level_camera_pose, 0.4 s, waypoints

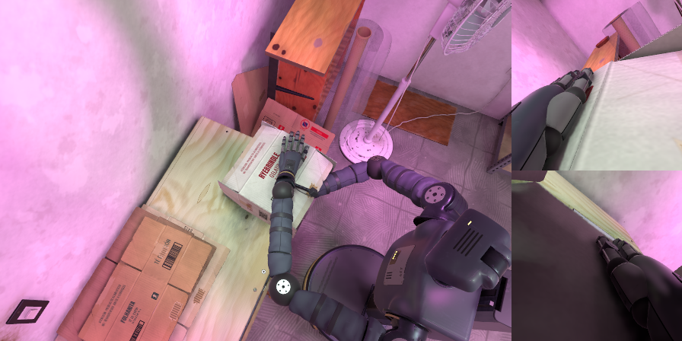R 38 1414 520, -32 92 24, -73 -40 56, 32, tips 55 104 74, 27 146 93, 5 157 98, -18 148 93, -40 124 83. L 152 1224 544, 12 89 44, -21 46 -87, 28, tips 49 -106 74, 26 -144 97, 5 -153 102, -17 -146 97, -40 -123 85. Base. Camera 2161, 0 93 38, 100 0 0
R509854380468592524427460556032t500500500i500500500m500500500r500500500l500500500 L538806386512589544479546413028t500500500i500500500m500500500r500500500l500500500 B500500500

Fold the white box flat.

R513854380470593522425463554024t500499501i500493508m500489511r501494507l501497504 L538813386510590543478544413030t504503502r499503504l500505506
